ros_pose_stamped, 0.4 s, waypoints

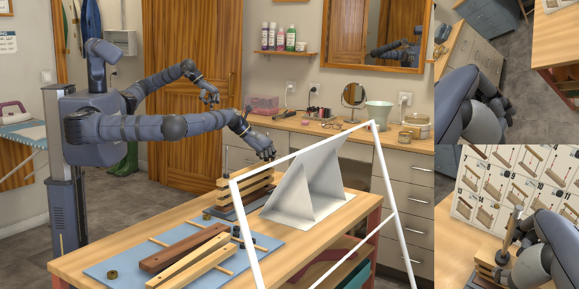R 702 70 151, 19 40 -90, 90 -44 0, 18, tips 15 23 124, 15 71 126, 6 42 70, -10 41 63, -22 40 57. L 422 430 274, 3 0 -100, -100 3 -3, 0, tips 21 -44 80, 17 -47 124, 6 -44 74, -10 -40 66, -22 -39 60. Base. Camera 760 -1720 687, -14 96 -26, 99 14 0
right_pose: {position: {x: 0.7019, y: 0.0698, z: 0.1509}, orientation: {x: -0.827, y: -0.515, z: -0.192, w: 0.120}}
right_gripper: {position: 0.0184}
right_thumb: {thumb_x: 0.0145, thumb_y: 0.0231, thumb_z: 0.1243}
right_index: {index_x: 0.0152, index_y: 0.0711, index_z: 0.1257}
right_middle: {middle_x: 0.0064, middle_y: 0.0420, middle_z: 0.0703}
right_ring: {ring_x: -0.0100, ring_y: 0.0410, ring_z: 0.0626}
right_little: {little_x: -0.0217, little_y: 0.0399, little_z: 0.0568}
left_pose: {position: {x: 0.4225, y: 0.4303, z: 0.2737}, orientation: {x: -0.698, y: 0.716, z: -0.012, w: 0.010}}
left_gripper: {position: 0.0000}
left_thumb: {thumb_x: 0.0209, thumb_y: -0.0443, thumb_z: 0.0804}
left_index: {index_x: 0.0173, index_y: -0.0473, index_z: 0.1244}
left_middle: {middle_x: 0.0061, middle_y: -0.0438, middle_z: 0.0743}
left_ring: {ring_x: -0.0103, ring_y: -0.0403, ring_z: 0.0663}
left_little: {little_x: -0.0222, little_y: -0.0391, little_z: 0.0596}
base: {forward: 0.0000, left: 0.0000, turn_left: 0.000}

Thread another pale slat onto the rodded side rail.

right_pose: {position: {x: 0.6881, y: 0.0414, z: 0.1810}, orientation: {x: -0.827, y: -0.515, z: -0.192, w: 0.120}}
right_gripper: {position: 0.0182}
right_thumb: {thumb_x: 0.0146, thumb_y: 0.0232, thumb_z: 0.1243}
right_index: {index_x: 0.0145, index_y: 0.0708, index_z: 0.1256}
right_middle: {middle_x: 0.0064, middle_y: 0.0425, middle_z: 0.0733}
right_ring: {ring_x: -0.0100, ring_y: 0.0400, ring_z: 0.0658}
right_little: {little_x: -0.0214, little_y: 0.0398, little_z: 0.0584}
left_pose: {position: {x: 0.4225, y: 0.4301, z: 0.2738}, orientation: {x: -0.698, y: 0.716, z: -0.012, w: 0.010}}
left_thumb: {thumb_x: 0.0209, thumb_y: -0.0438, thumb_z: 0.0803}
left_index: {index_x: 0.0165, index_y: -0.0485, index_z: 0.1248}
left_middle: {middle_x: 0.0063, middle_y: -0.0431, middle_z: 0.0749}
left_ring: {ring_x: -0.0103, ring_y: -0.0404, ring_z: 0.0662}
